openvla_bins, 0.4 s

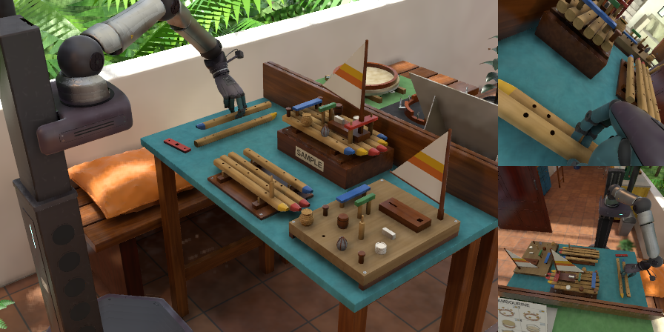R -46 -185 2165, 3 86 50, 60 39 -70, 19, tips 15 30 124, 24 65 125, 6 65 125, -10 41 58, -21 40 53. Base. Camera 986, -3 -86 -50

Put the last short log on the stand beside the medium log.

105 159 60 128 71 93 13 128 128 128 128 128 128 128 128 128 127 128 128 128 129 127 128 128 128
